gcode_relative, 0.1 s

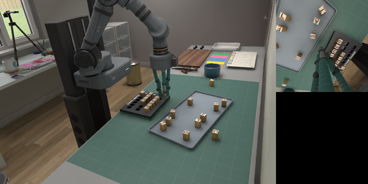R 434 -21 94, 2 -1 -100, -46 -89 0, 24. Base. Camera 791 -808 546, -48 76 -44, 87 48 -11

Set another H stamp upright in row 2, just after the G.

G91 G1 X-24.8 Y-8.8 Z-0.6 A0.0 B0.4 C-7.5 S13.8
